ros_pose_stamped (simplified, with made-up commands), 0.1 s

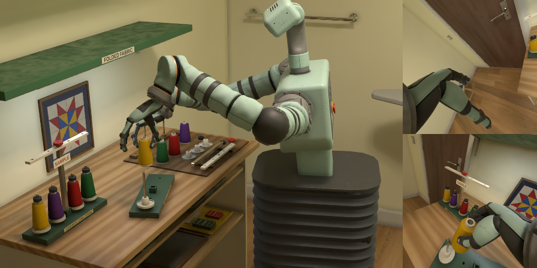R 528 142 234, -1 49 -87, 100 1 -1, 32, tips 13 17 104, 18 61 105, 3 62 105. L 410 523 394, 0 0 -100, -71 -71 0, 81, tips 13 10 103, 18 -89 104, 3 -90 105. Base. Camera -64 1917 948, 21 -92 -34, -98 -21 -3
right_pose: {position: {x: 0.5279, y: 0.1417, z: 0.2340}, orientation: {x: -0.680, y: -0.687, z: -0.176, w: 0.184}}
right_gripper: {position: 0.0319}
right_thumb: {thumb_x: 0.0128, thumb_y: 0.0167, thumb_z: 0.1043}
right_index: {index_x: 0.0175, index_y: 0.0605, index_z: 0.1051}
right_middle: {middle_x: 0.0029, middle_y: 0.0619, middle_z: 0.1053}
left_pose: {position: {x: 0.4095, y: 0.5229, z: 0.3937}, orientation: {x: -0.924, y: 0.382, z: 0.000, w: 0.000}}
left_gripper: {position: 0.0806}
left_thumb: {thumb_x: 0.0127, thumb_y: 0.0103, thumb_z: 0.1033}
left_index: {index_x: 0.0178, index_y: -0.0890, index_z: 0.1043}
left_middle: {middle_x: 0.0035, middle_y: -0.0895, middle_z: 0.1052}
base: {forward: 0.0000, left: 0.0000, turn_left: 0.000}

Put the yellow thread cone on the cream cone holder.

right_pose: {position: {x: 0.5268, y: 0.1715, z: 0.2343}, orientation: {x: -0.667, y: -0.699, z: -0.176, w: 0.187}}
right_gripper: {position: 0.0174}
right_thumb: {thumb_x: 0.0138, thumb_y: 0.0299, thumb_z: 0.1014}
right_index: {index_x: 0.0171, index_y: 0.0525, index_z: 0.1032}
right_middle: {middle_x: 0.0032, middle_y: 0.0567, middle_z: 0.1041}
left_pose: {position: {x: 0.4094, y: 0.5227, z: 0.3939}, orientation: {x: -0.924, y: 0.382, z: 0.000, w: 0.000}}
base: {forward: -0.0001, left: 0.0000, turn_left: 0.000}
